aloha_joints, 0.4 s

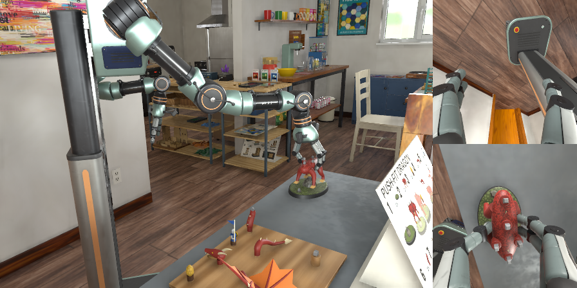R joints 38 -5 50 -8 -76 59, 655 -201 886, 21 -5 -98, 55 -82 16, 37, tips 0 -28 145, 12 26 147, -12 27 147. L joints -44 10 141 10 -109 90, 135 252 918, -23 -1 -97, -15 -99 5, 126, tips 0 75 145, 12 -74 147, -12 -74 147. Torso joints 839. Base. Camera 82 -1261 1323, 21 93 -29, 97 -22 -3
[-0.769, 0.181, 2.462, 0.179, -1.910, 1.568, 1.00, 0.000, 0.075, 0.145, 0.012, -0.074, 0.147, -0.012, -0.074, 0.147, 0.663, -0.090, 0.876, -0.140, -1.334, 1.037, 0.29, 0.000, -0.028, 0.145, 0.012, 0.026, 0.147, -0.012, 0.027, 0.147, 0.839, 0.000, 0.000, 0.000]

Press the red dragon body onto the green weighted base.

[-0.769, 0.181, 2.462, 0.179, -1.909, 1.568, 1.00, 0.000, 0.075, 0.145, 0.012, -0.074, 0.147, -0.012, -0.074, 0.147, 0.665, -0.090, 0.861, -0.140, -1.321, 1.039, 0.18, 0.000, -0.001, 0.134, 0.012, 0.006, 0.140, -0.012, 0.006, 0.140, 0.839, 0.000, 0.000, 0.000]
